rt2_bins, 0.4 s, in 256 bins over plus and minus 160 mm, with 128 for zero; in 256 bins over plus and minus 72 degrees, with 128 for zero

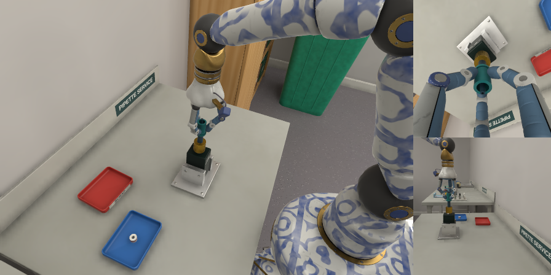R 490 -69 970, 0 0 -100, 94 34 0, 18, tips 0 -15 146, 15 9 146, -15 9 146. Base. Camera 319 432 1433, 21 -69 -69, -93 -37 9

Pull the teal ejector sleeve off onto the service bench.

0 124 136 181 128 128 99 228 128 128 128 128 128 128 128 128 128 128 128 128
